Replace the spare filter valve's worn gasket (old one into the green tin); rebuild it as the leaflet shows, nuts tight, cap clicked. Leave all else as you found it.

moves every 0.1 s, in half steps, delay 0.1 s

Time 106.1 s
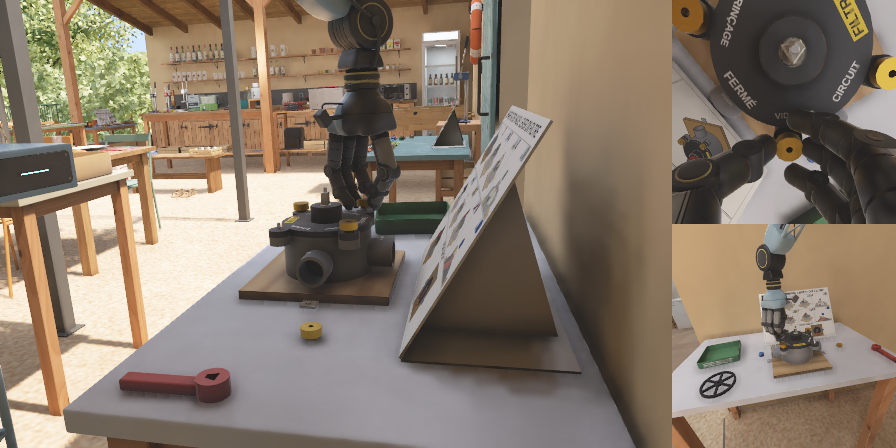C513 R512542476500600500431500573021t500482675i530511676m500526680r470512676e426403440

hold
hold
Rt500510497m500483495
hold
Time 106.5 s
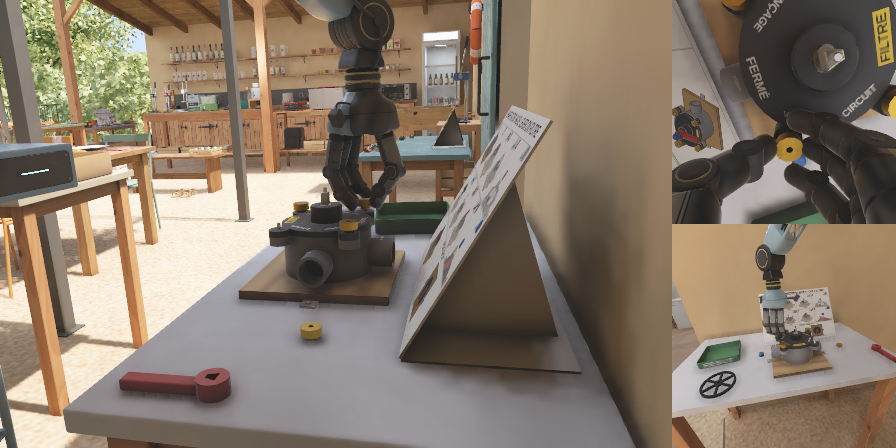C513 R512542476500600500418500557021t500482675i530511676m500526680r470512676e427405436

R499490502500504500500
R497472501500510500500
R488460512500526500500
R472464528500550500500t500509497m500484495
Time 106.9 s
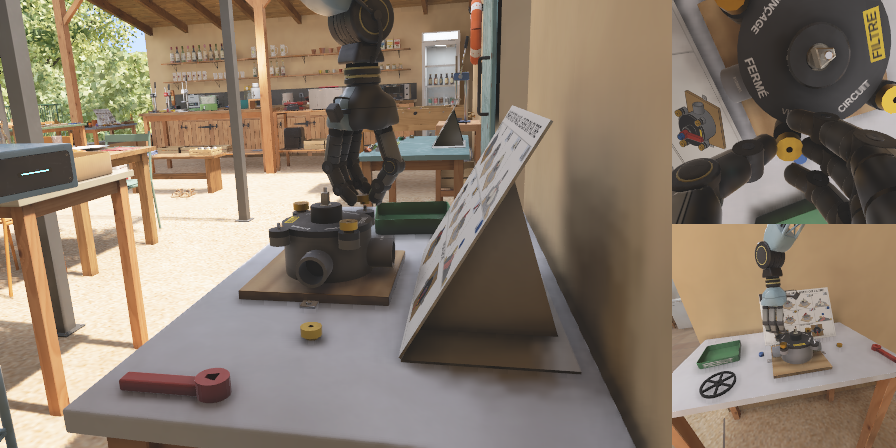C513 R512539476500600500421500561021t500482676i530511676m500526680r470512676e426403437

R458480547500570500500i500501500
R452496553500578500500t500508497r500501500
R450508554499578502500
R451514552499578502500
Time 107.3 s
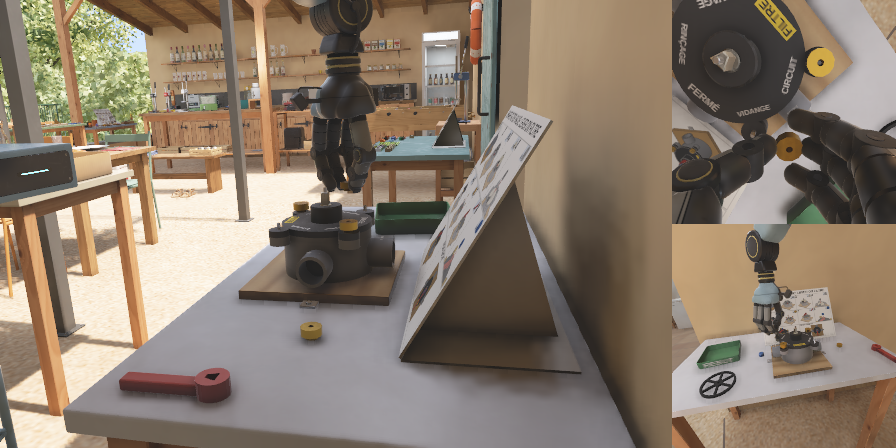C513 R504536486500600500458500591022t500481676i530512676m500526680r470512676e420397445

R451518552500578500500
R451518552500578500500t500509497
R452522550502578501500e479490567
R456528551502578501500m500483495r500499500
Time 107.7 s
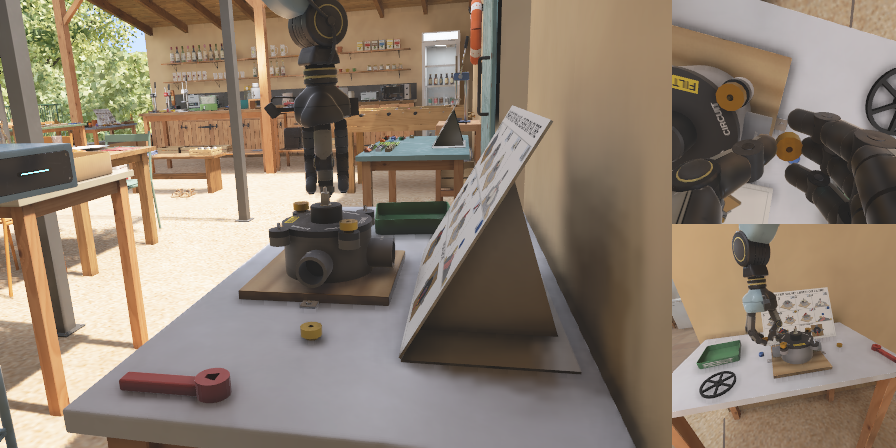C513 R494539496500600500512500599022t500481676i530512676m500526680r470513676e416393458

R456538546500578500500
R462548540500578500500
R468556534500578500500
R476562525500578500500
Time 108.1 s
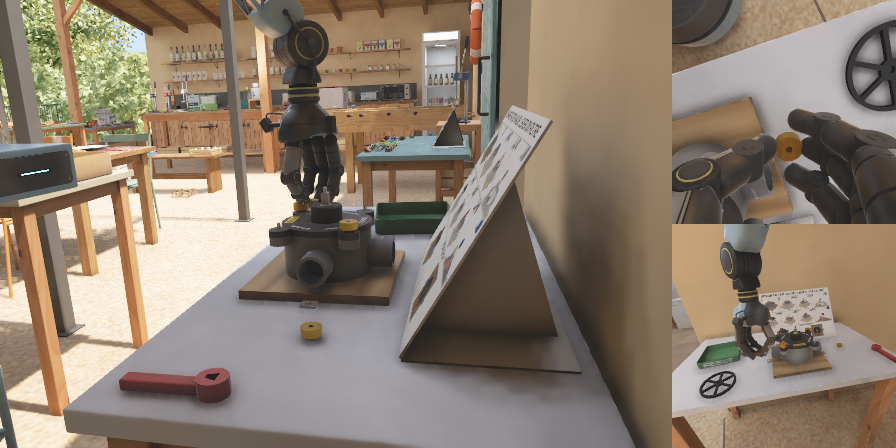C513 R486548505500600500562500578022t500481676i530512676m500526680r470512676e414393472

R481568517500578500500
R489572510500576500500t500508497r500501500
R496564507501560498500m500484494
R498548503501532498500
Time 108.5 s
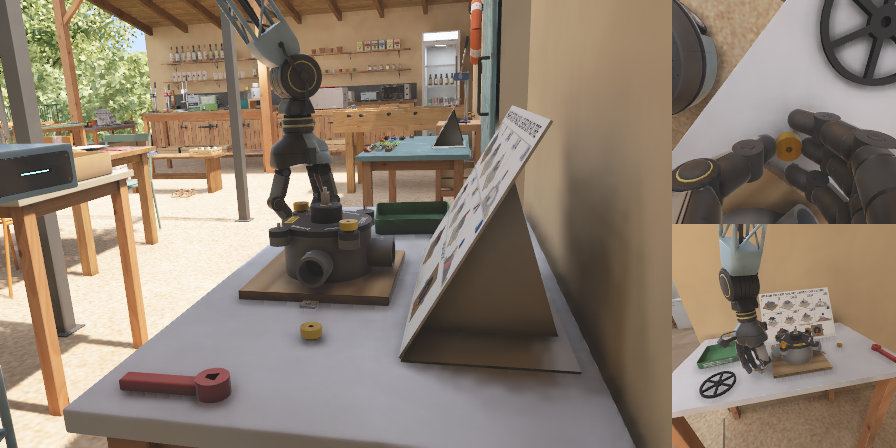C513 R483562509499600499594501535022t500481676i530512676m500526680r470512676e416399483

R498528499
R499512497t500509497m500484495
R498502499500500500500t500511496i500499500r500499500
Rm500483495
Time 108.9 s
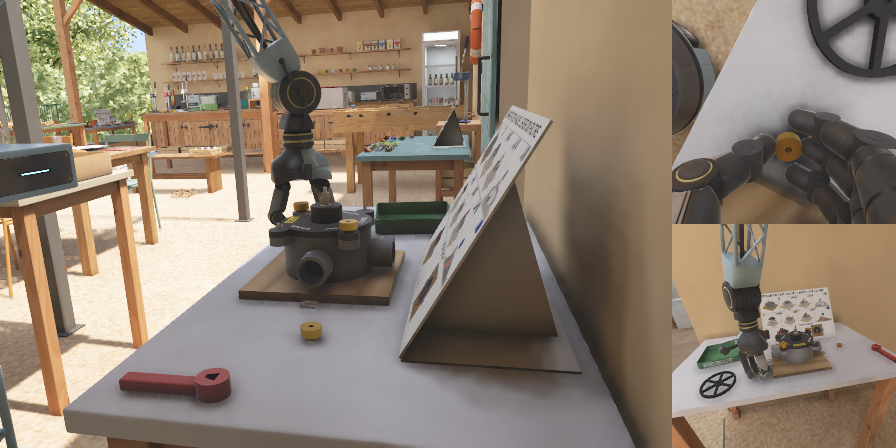C513 R483567509500600500596500527022t500481676i530512676m500526679r470513676e419403487

hold
R500500500t500508497m500486496
Rt500503499m500495499
R500500500500498500500t500499500i500501500m500500499r500501500
Rm500501500
R500500500500500500500t500499500i500502500r500502500
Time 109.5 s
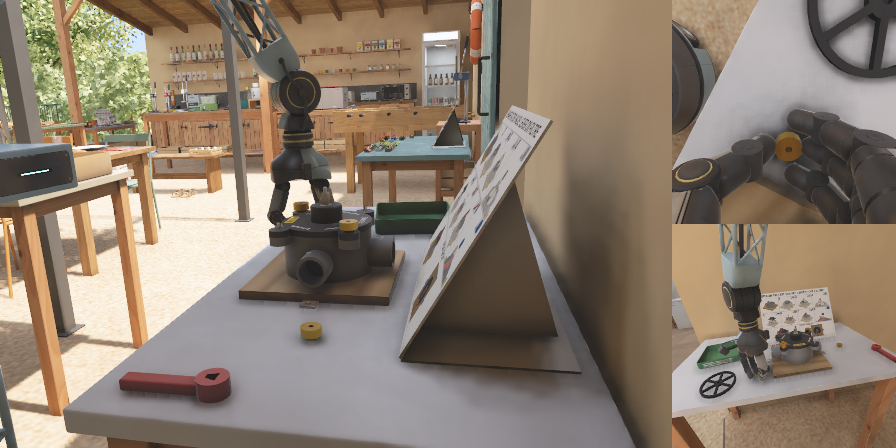C513 R482567509500600500596500527023t500480676i530511676m500527680r470512676e419403487

Rt500499500i500502500m500501500r500502500
R500496500500502500500t500497500i500504500m500502500r500504500
R500478500500510500500t500492500i500509501m500506500r500509501
R500458500500520500500t500490500i500513502m500507499r500513502
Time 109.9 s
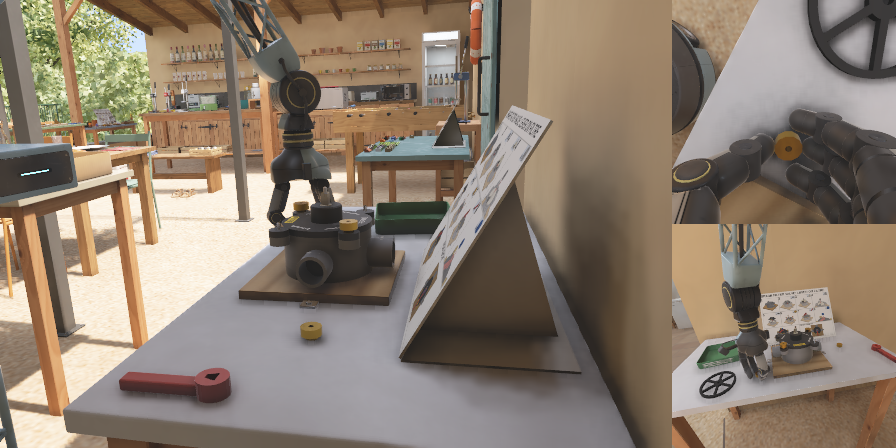C513 R482567509500600500596500527027t500478676i530514676m500528680r470514676e419403487

R498448499501542498500t500492500i500512502m500504499
R499450497503564499500t500496500m500500499r500507501
R500454496502576501500m500497499r500504500
R500454496499578502500i500502500m500496499
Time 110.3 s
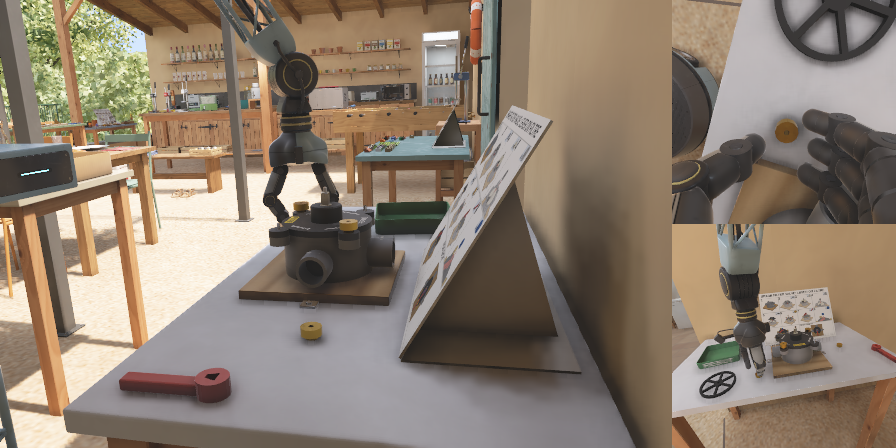C513 R482558509501600500600499500041t500469676i530526678m500534679r470526678e413398488

R500456496499578502500m500496500
R500456493500578500500
R501456487500578500500
R499456486500578500500
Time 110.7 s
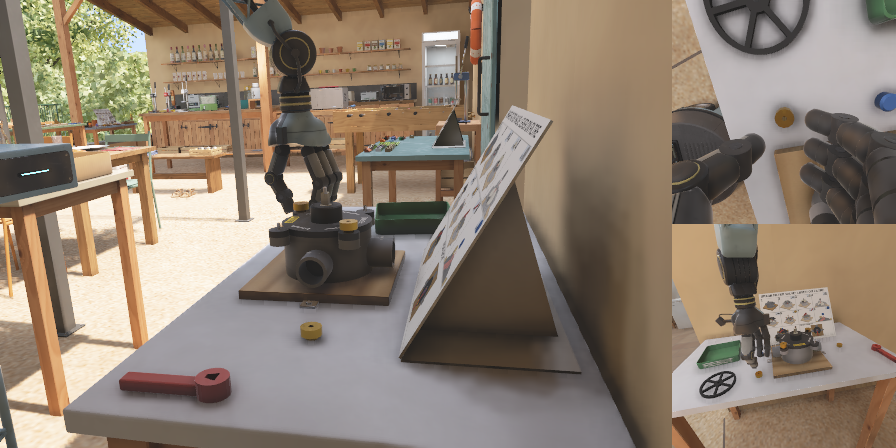C513 R483549508500600500585500447037t500469676i530528678m500529678r470528678e406394493

R501458482500578500500e465488524
R500460477500578500500e468490523
R500464472499578502500e473492519
R500468468499578502500e477492515
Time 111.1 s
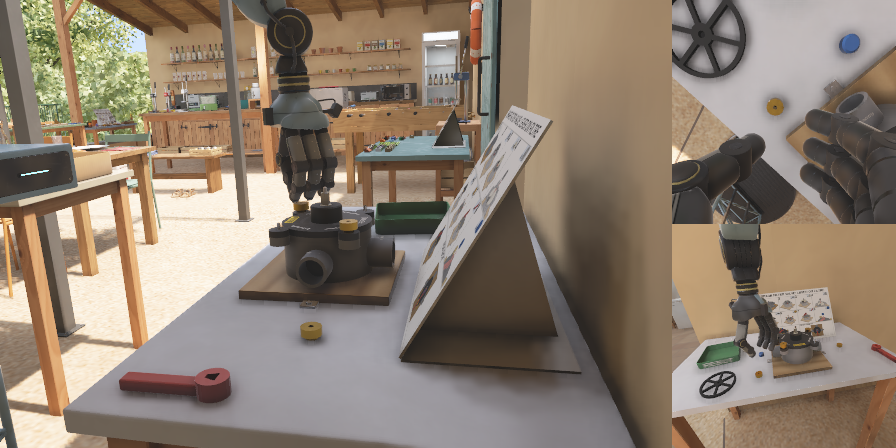C513 R483540504500600500545500410036t500469676i530528678m500529678r470528678e399391497

R501476463500578500500e482496515
R501482459500578500500e486498515
R502488457500578500500e493502517
R503492455500578500500e495506516
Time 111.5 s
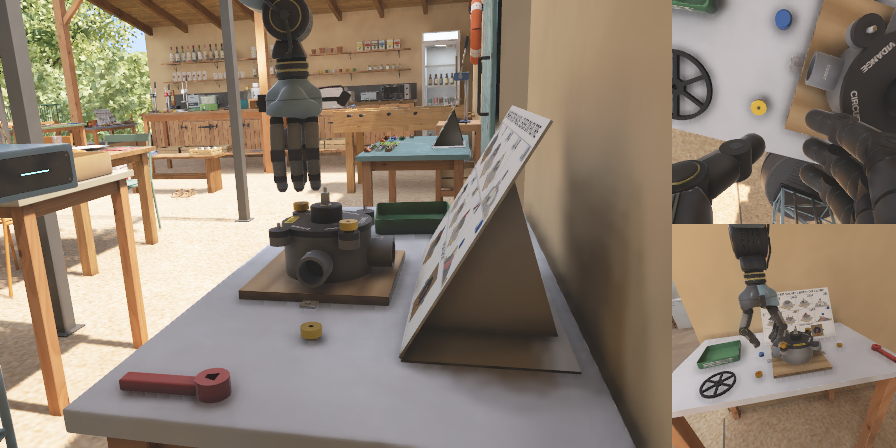C513 R483535497500600500491500400036t500469676i530528678m500529678r470528678e395390500

R501494454500578500500e497508517
R500494453500578500500e499510518
R501494454500578500500e499510521
R500494456500574500500
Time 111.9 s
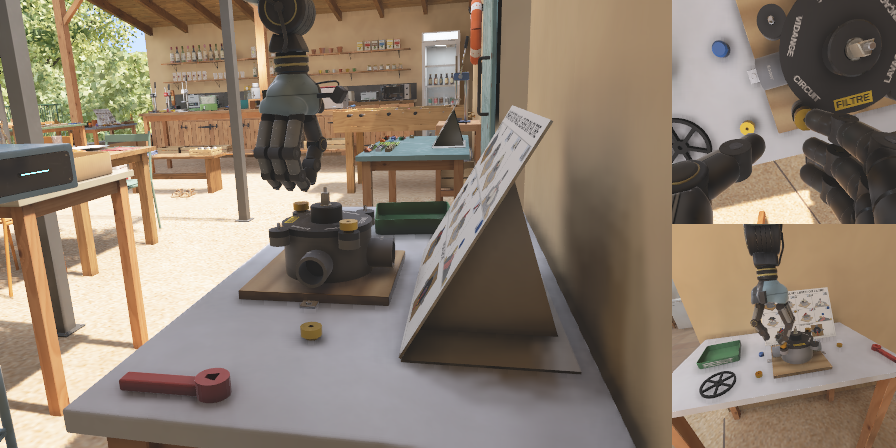C513 R483533488500600500440500420036t500469676i530528678m500529678r470528678e394391503

R501496470500550500500
hold
hold
hold
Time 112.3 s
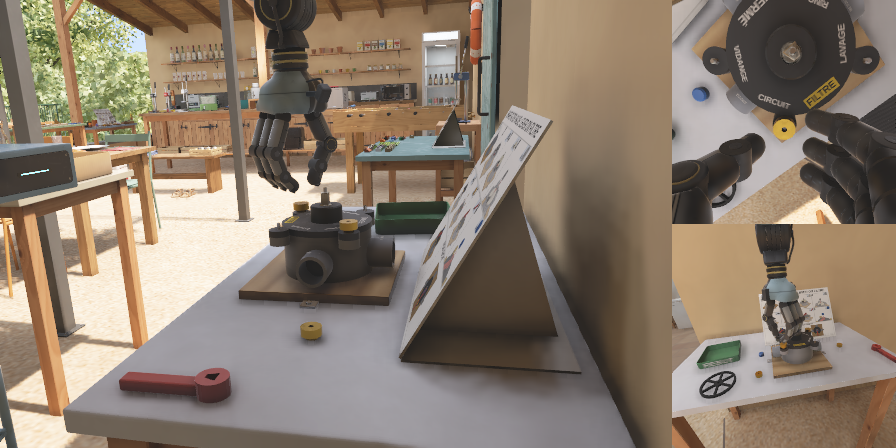C513 R483533482500600500415501447036t500469676i530528678m500529678r470528678e394392505

hold
R504516498
R505534499
R505542499
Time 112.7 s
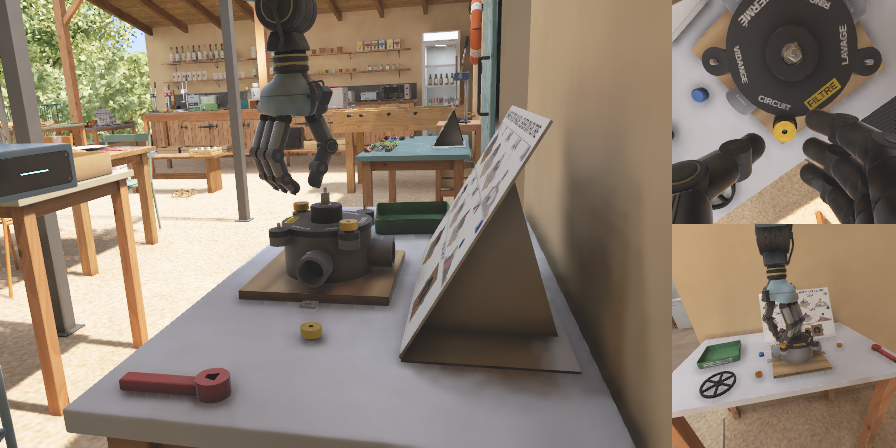C513 R483535482500600500415500447036t500469676i530528678m500529678r470528678e395393505

R502536501
R500526500
R498520499
R500512500
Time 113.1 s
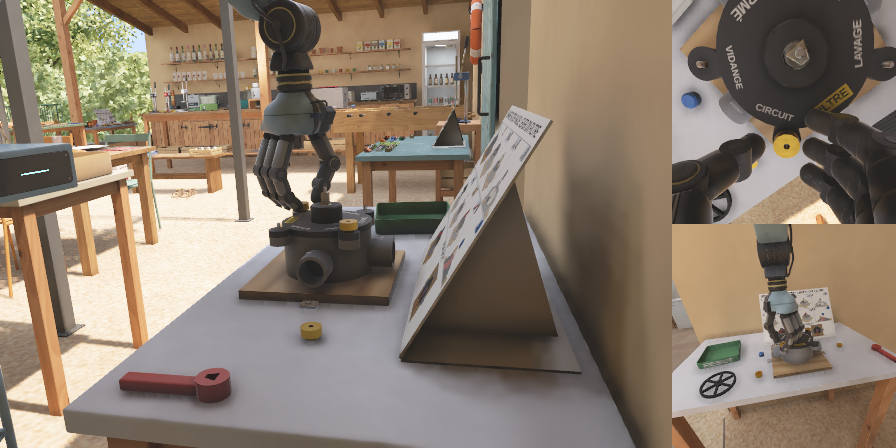C513 R484542482500600500415500447036t500469676i530528678m500529678r470528678e399396506

hold
R500500500
hold
hold
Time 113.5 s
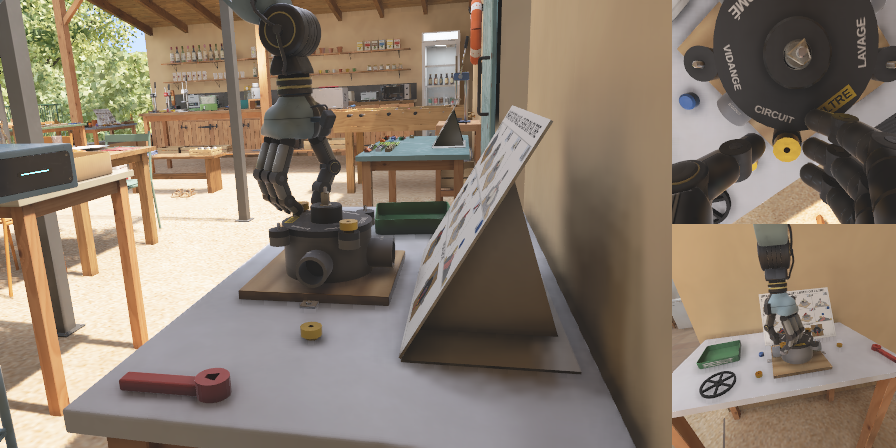C513 R484543482500600500415500447036t500469676i530528678m500529678r470528678e400397506

hold
R502500501t500503499i500499500m500498499r500499500
R502500501500498500500t500507499i500495500m500494499r500496500
R502500501500496500500t500510499i500492500m500491500r500492500
R500500500500496500500t500511500i500489500m500497500r500490500
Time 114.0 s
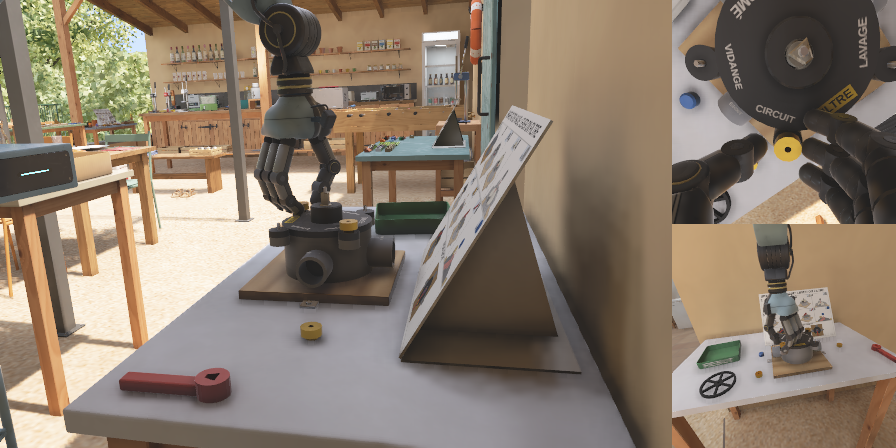C513 R484543482500600500416500446030t500473676i530526678m500527678r470526678e400397507

R500500500500496500500t500500501i500497500m500499500r500497500
R502500501500496500500t500502498i500501499m500497498r500501499
R500500500500496500500t500509495i500498498m500492497r500499498
R500500500500490500500t500519491i500493497m500488496r500493497
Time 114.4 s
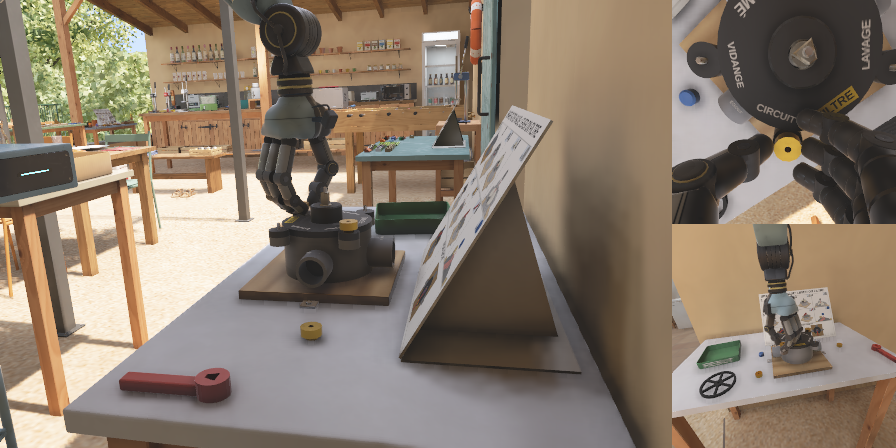C513 R484543482500600500417500443025t500478675i530521677m500526678r470521677e400397506

R500500500500458500500i500492497m500487496
R497500501500424500500t500517493i500493498m500485496r500493498
R496498500500404500500m500484496
R496498500500400500500i500497500m500483496r500497500
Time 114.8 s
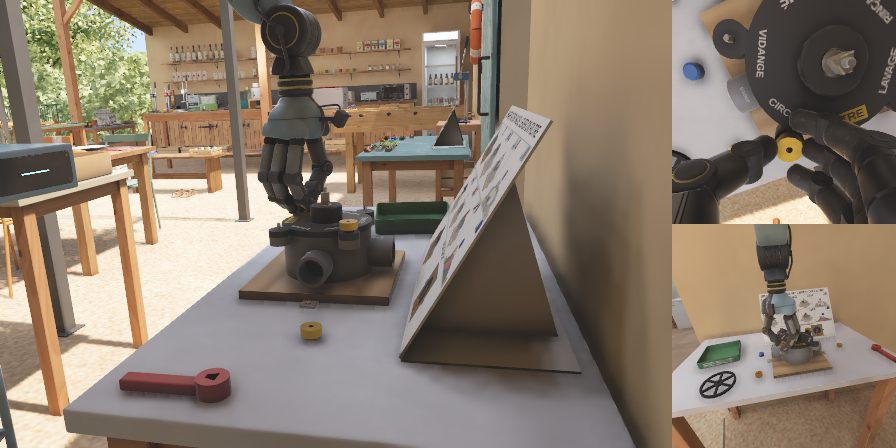C513 R484543483500600500442500419021t500482673i530512674m500527678r470514675e401395502

R497498498500428500500t500516494r500498500
R498500496500466500500t500516494i500498500m500481495r500498500
hold
Rt500518493r500498500
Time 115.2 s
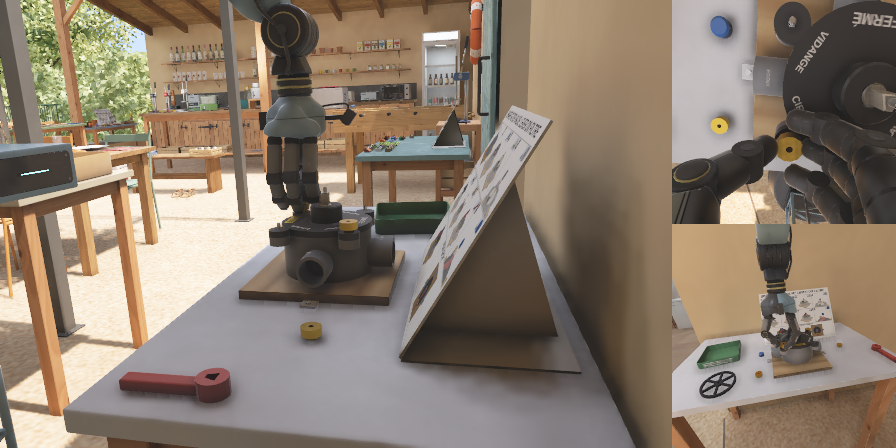C513 R484543483500600500480500402021t500482674i530510674m500527679r470511674e402392496

Ri500499500m500480495
R498500496500486500500t500515494m500482495r500500501
R498500496500446500500t500513495i500501501r500502501e502492478
R496500495500412500500t500511496i500502501m500483495
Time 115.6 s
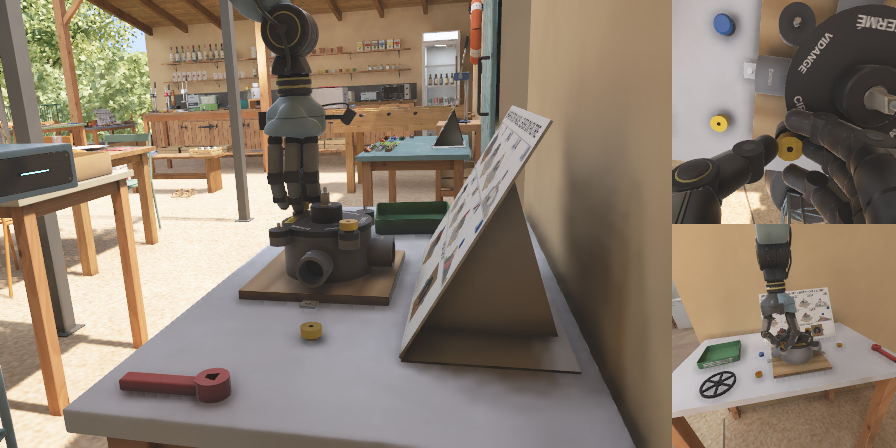C513 R484543483500600499487499401021t500482674i530509674m500527679r470510675e402392495

R497500494500394500500i500503501m500484495r500502500
R497500494500392500500t500511496
R497500494500392500500t500511496m500485496r500502501
R500500493500392500500t500510496
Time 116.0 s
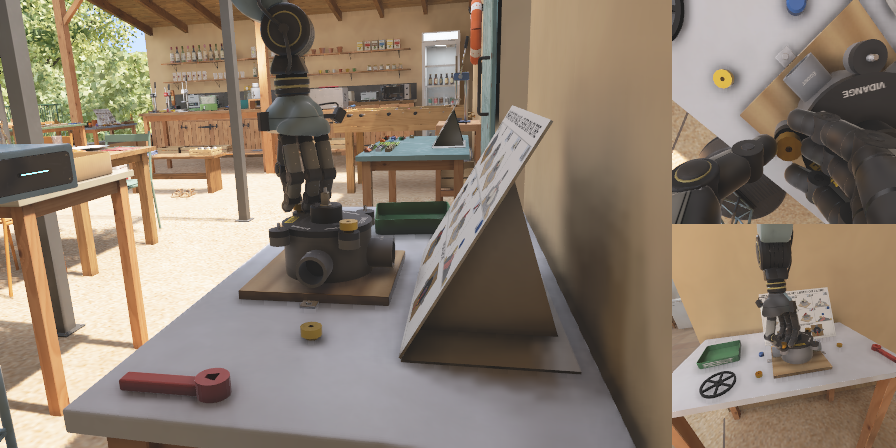C513 R483543483500600500555500417022t500481675i530512675m500526679r470512675e403389486

R500500493500392500500m500486496
R501500494500392500500i500501500
R501500494500392500500
R501500494500392500500e512496456
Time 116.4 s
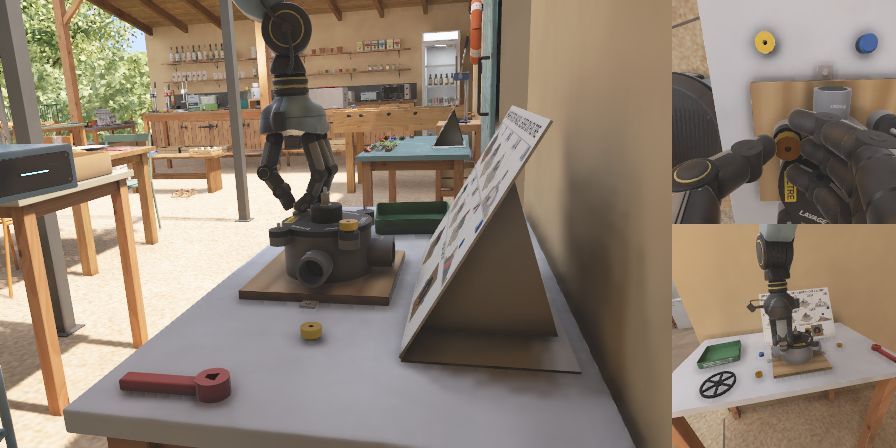C513 R482542482500600500597500477022t500481675i530512675m500526679r470514676e404387476

R503500495500392500500
R503500495500392500500
R503500495500392500500
R505500496500392500500
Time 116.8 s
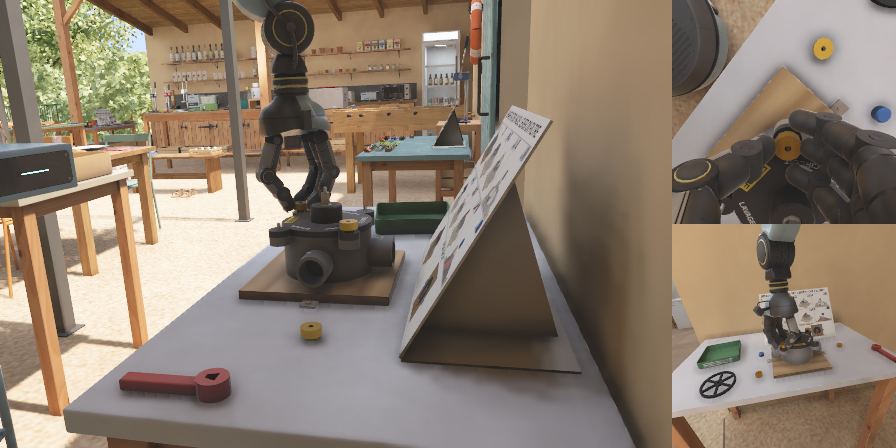C513 R482542481500600500587500550022t500481675i530513675m500526679r470514676e406387467

R505500496500392500500
R505500499500392500500
R505500499500392500500
R505502499500392500500
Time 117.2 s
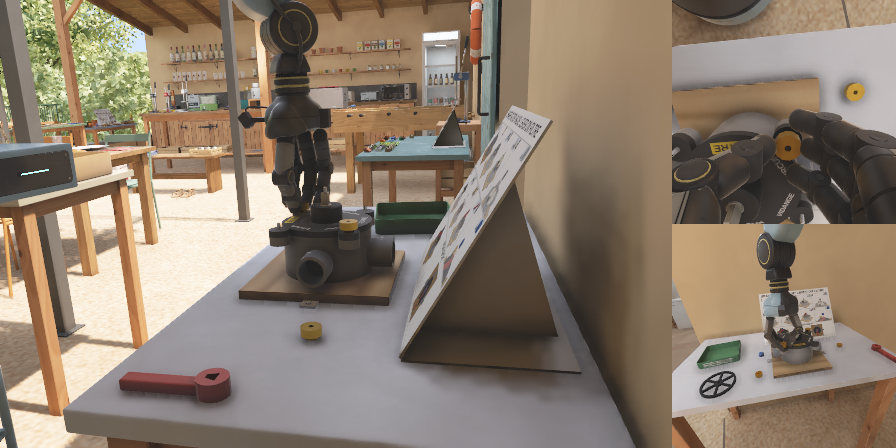C513 R483542481500600500530500596022t500481675i530513675m500526679r470514676e409387457

R504502500500392500500e511508458
R504500500500392500500
R503500502500392500500
R503502502500392500500
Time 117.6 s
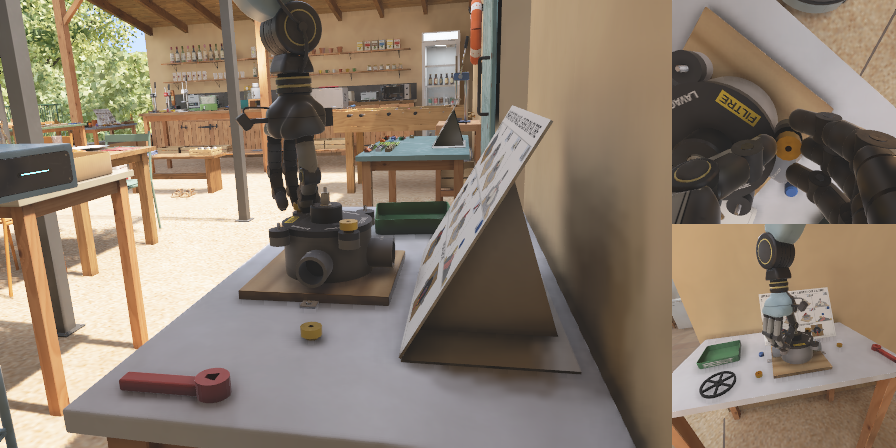C513 R484542481500600500456500590022t500481675i530513676m500526679r470514676e411389449

R502502504500392500500
R502500504500392500500
R501500503500394500500
R500502504500394500500
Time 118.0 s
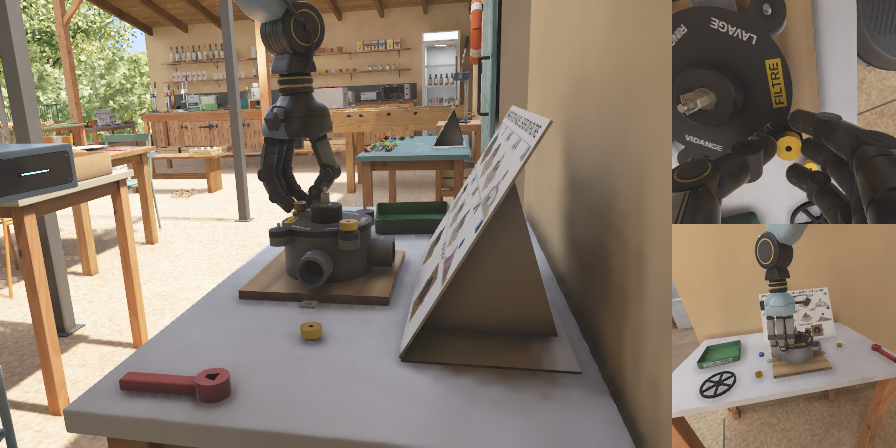C513 R484542481500600500406500535022t500481675i530513676m500526679r470514676e414392439

R500502504500400500500
R499502502500434500500
hold
hold
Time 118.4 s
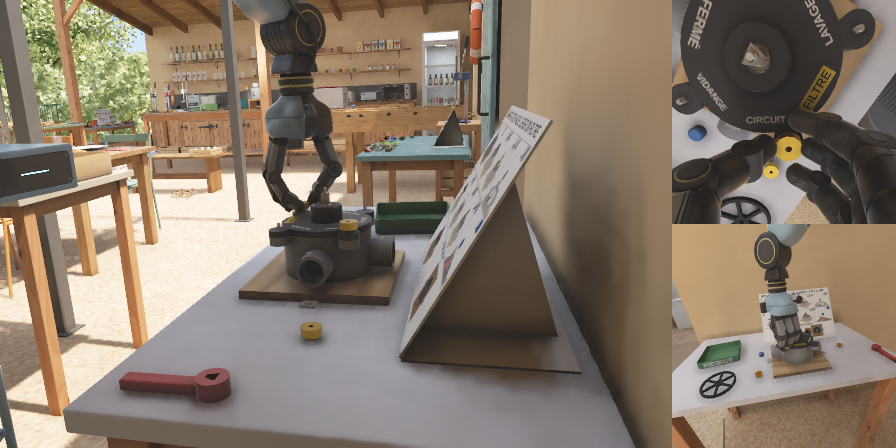C513 R485542482500600500402500479022t500481675i530513676m500526679r470514676e416395430

hold
Rt500508497m500489497
R497500498500510500500t500503499m500496499
R497502498500546500500t500499500m500501500e489486526
R497502498501584498500i500501500r500501500
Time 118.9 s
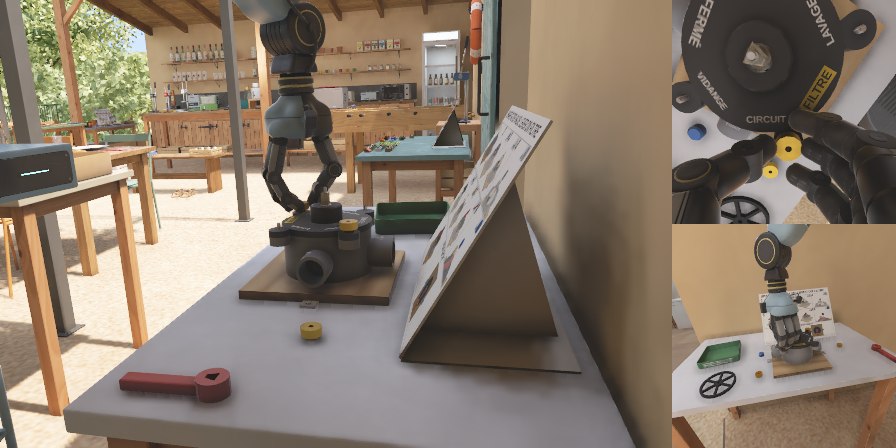C513 R484542482500600500402500481022t500481675i530513675m500526679r470514676e416395430

R498500496500604500500i500502500m500501500r500502500
R498498496502608501500t500500499m500501500
R499500495500610500500t500498500i500504500m500503500r500504500
R497500498500610500500t500493500i500509501m500506500r500509501
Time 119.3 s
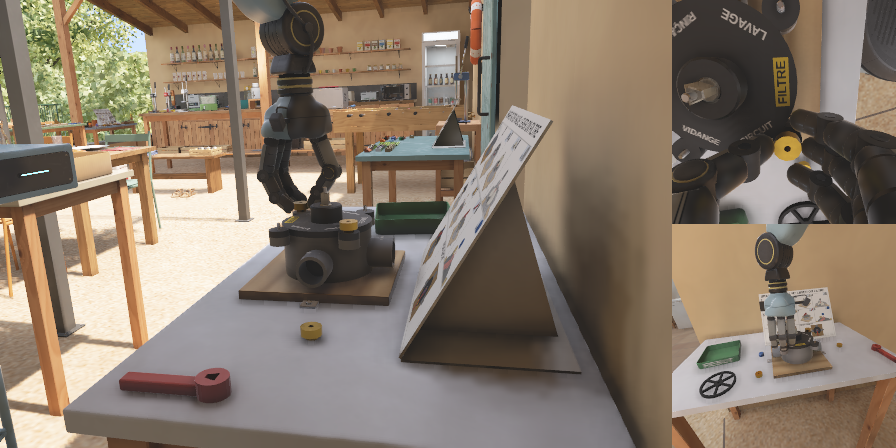C513 R484543481500600500410500543026t500478676i530514676m500528679r470515676e414392438

R497498501500608500500t500492500i500510502m500504499r500510501
R499498497500606500500t500494500i500509502m500501499r500508501
R498498499500606500500m500498499r500505501
R498500499500606500500i500503501m500497500e487490553
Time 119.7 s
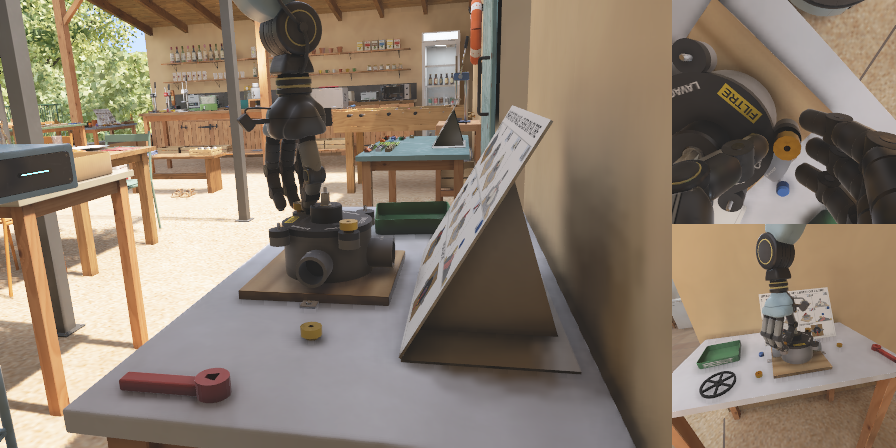C513 R484542481500600500465500594037t500472675i530524677m500532678r470524677e411389448

R497500501500608500500m500496500
R497498501500608500500i500501500
R497500501500606500500i500501500r500501500
R498500499500606500500
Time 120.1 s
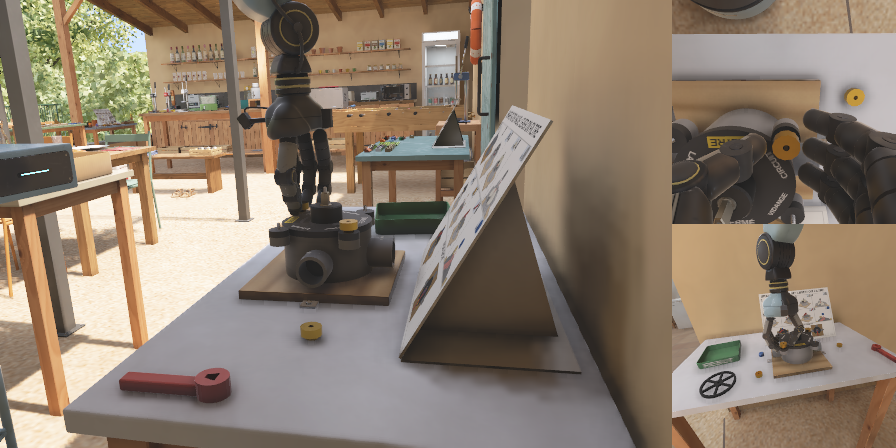C513 R483543481500600500539500592034t500471675i530527678m500528678r470527678e409387458

R497500501500606500500
R499500502500606500500
R499500502500606500500
R499500502500606500500
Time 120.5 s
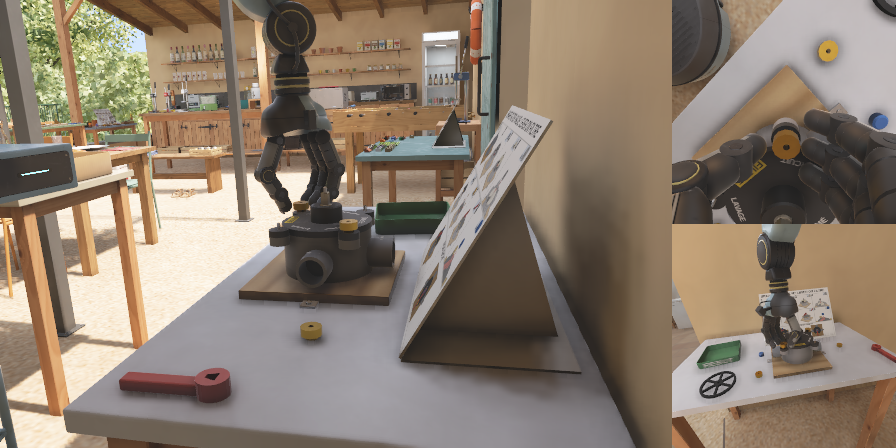C513 R483543481500600500591500541034t500471675i530527678m500527678r470527678e407387467

R499500502500606500500
R501500503500606500500e488506551
R501500503500608500500
R501500503500608500500
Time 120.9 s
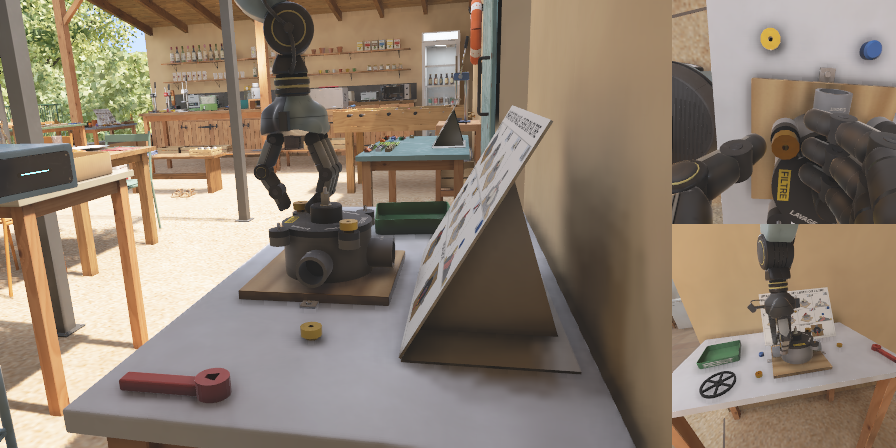C513 R483543482500600500595500468034t500471675i530527678m500527678r470527678e405388476

R500500500501606498500
R502500501501606498500
R502500501500606500500
R502500501502606501500e492516556
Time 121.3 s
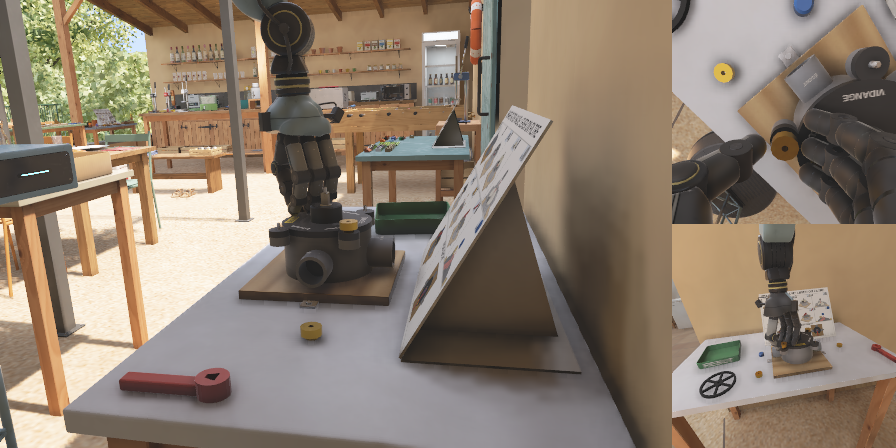C513 R483543482500600500547500411034t500471675i530527678m500527678r470527678e403389485

R502500501500606500500
R502500501500606500500
R503500499500606500500
R502500497500606500500
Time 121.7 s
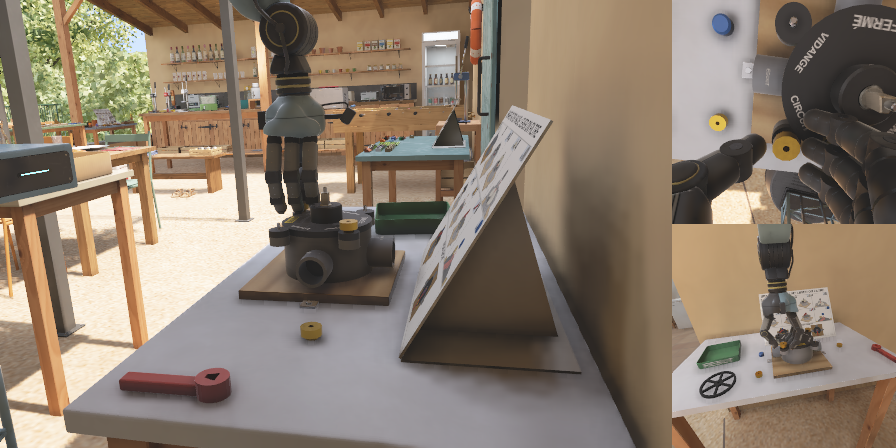C513 R484542482500600500474500404034t500471675i530527678m500527678r470527678e401393497

R501500498500606500500
R500500500500580500500
R500500500500540500500
hold
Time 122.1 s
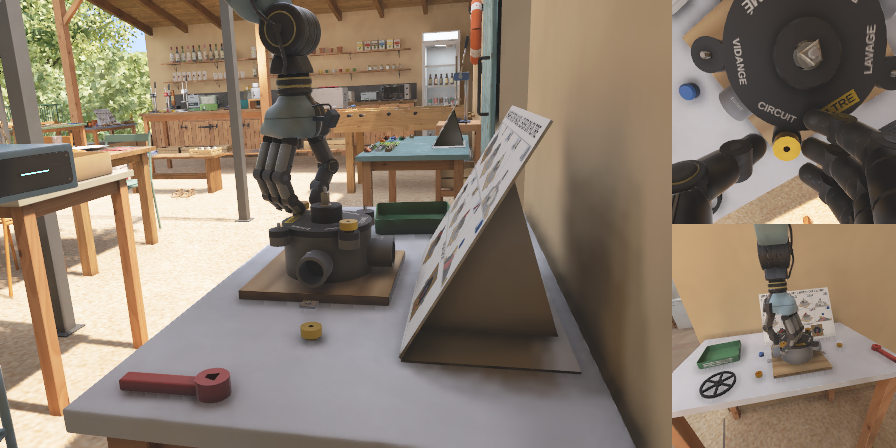C513 R484543482500600500418500443034t500471675i530527678m500527678r470527678e400397506

hold
R500500500
Rt500501500i500498500m500498500r500499500
Rt500505500i500495500m500494500r500495500
R502500501500498500500t500508500i500492500m500491500r500492500
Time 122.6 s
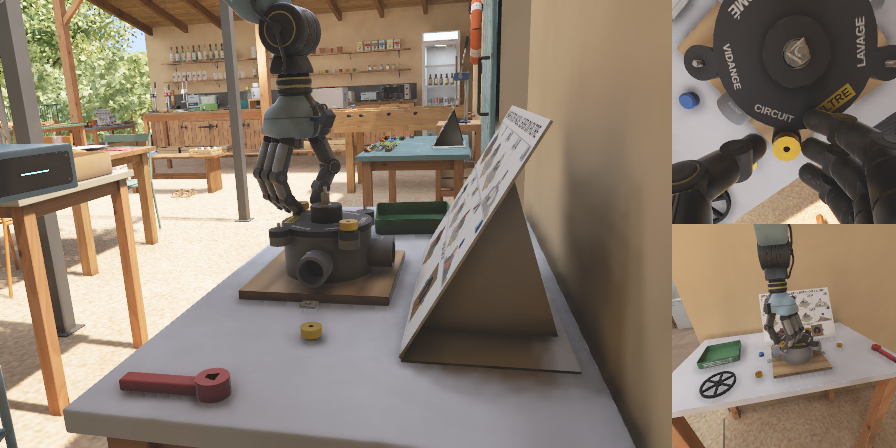C513 R484542482500600500415500447033t500471675i530527678m500527678r470527678e400397506

R502500501500496500500t500510500i500494500m500500499r500490500
R502500501500496500500t500500499i500501500m500498499r500501500
R502500501500496500500t500502498i500501499m500495498r500502499
R500500500500486500500t500506496i500498498m500491497r500501498
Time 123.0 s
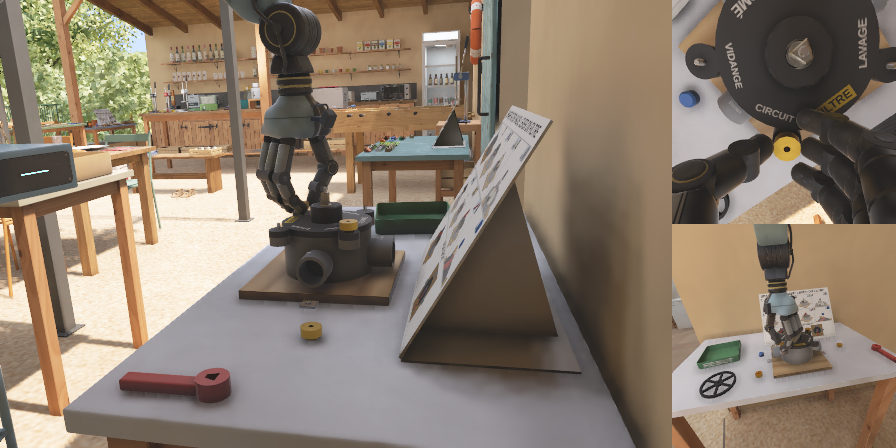C513 R484542482500600500416500445026t500478676i530521678m500527678r470519678e400397506

R500500500500454500500t500508497r500498499
R499500502500420500500t500509497i500495499m500490497r500496499
R499498502500400500500m500490498
R497498501500394500500m500489498r500497500
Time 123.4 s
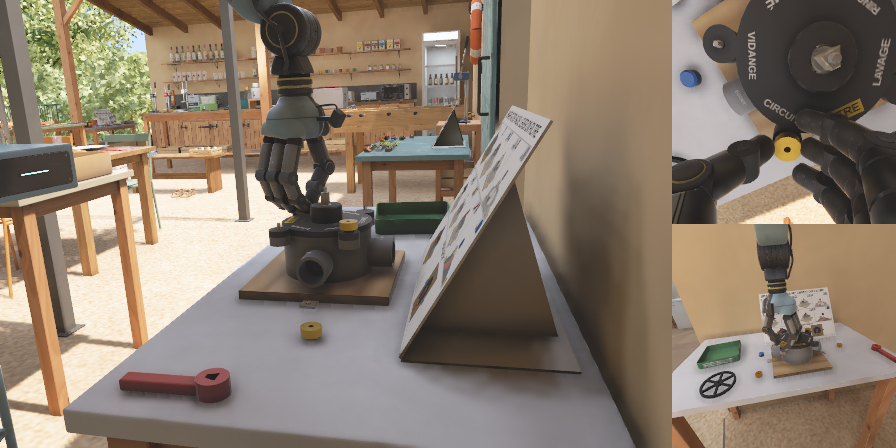C513 R484543482500600500436500423023t500479674i530519676m500526678r470520676e401395502

R497498501500394500500i500498500
R497500498500394500500t500508498m500488497r500498500e507482453
R497500498501392498500
R497500498500392500500i500499500m500488497
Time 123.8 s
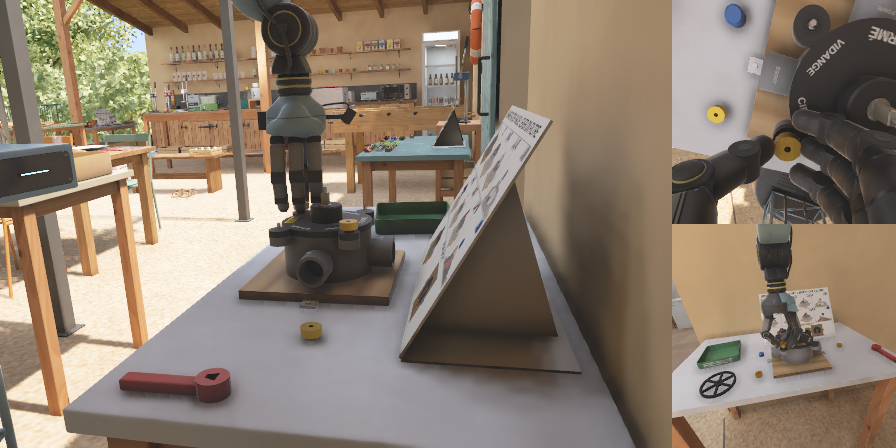C513 R483543482500600500505500400023t500479674i530516676m500525679r470517676e402391492

R498500496500394500500t500509497i500499500r500499500
R498500496500394500500t500510497m500488497r500499500
R498500496500394500500i500499500
R499500495500392500500m500488497r500499500
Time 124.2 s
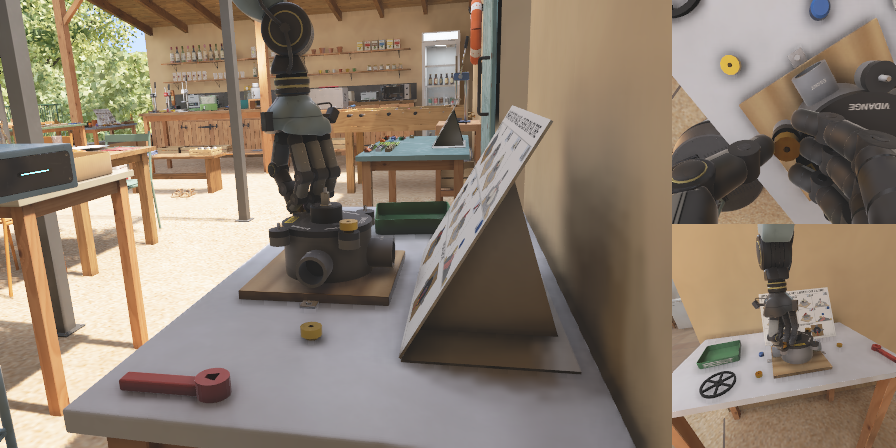C513 R483542482500600500572500431023t500479674i530515676m500525679r470516676e404388482

R500500496500392500500
R500500496500394500500e509496457
R500500496500394500500
R500500496499394502500
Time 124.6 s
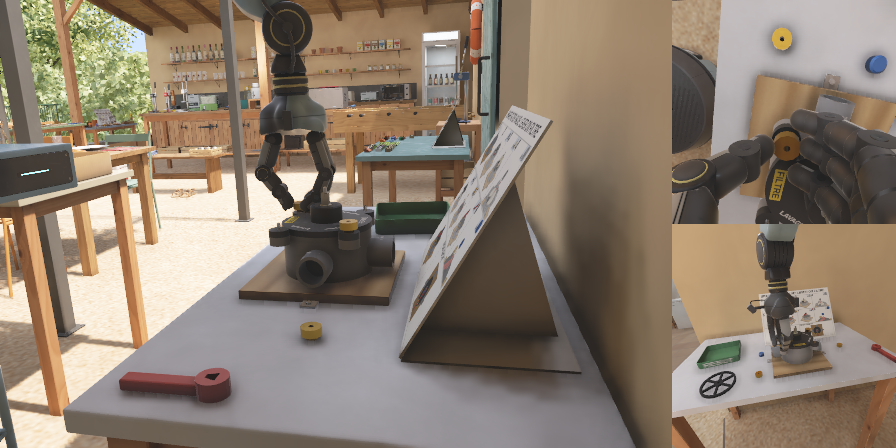C513 R483542482500600500600500499023t500479675i530514676m500525679r470515676e405387472

R503500495499394502500t500511496i500499500m500487496r500499500
R503502495500394500500
R503502495500392500500
R505502496500392500500
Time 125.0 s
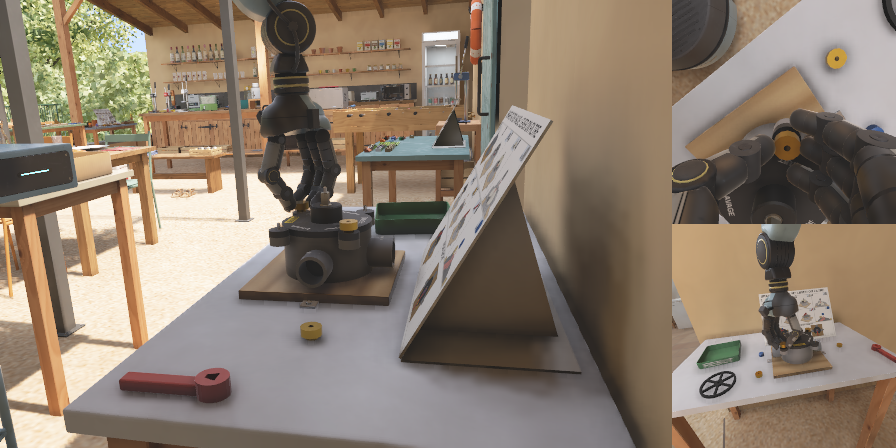C513 R483542481500600500574500568023t500479675i530514676m500525679r470514676e407387463

R504502498499394502500i500499500m500485496
R504500498500394500500
R505502499500394500500e513508459
R504502500500394500500
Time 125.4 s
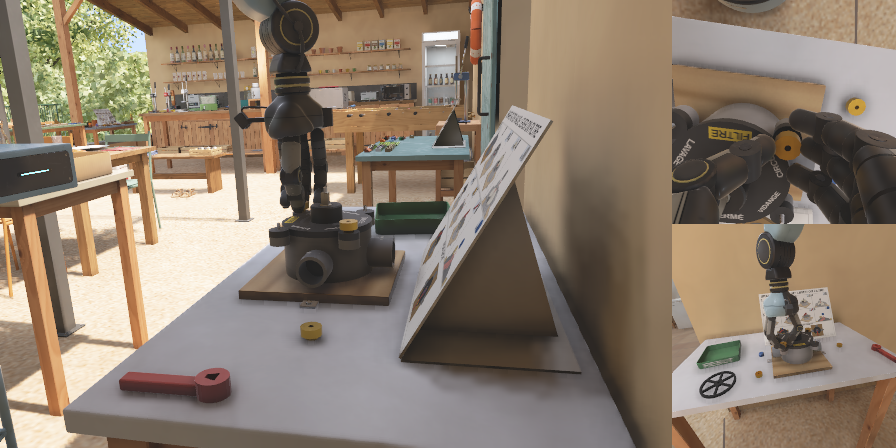C513 R483542481500600500507500600023t500480675i530513676m500526679r470514676e410388453

R503502502499394502500
R503502502499392502500
R503502502500392500500
R502502501500394500500
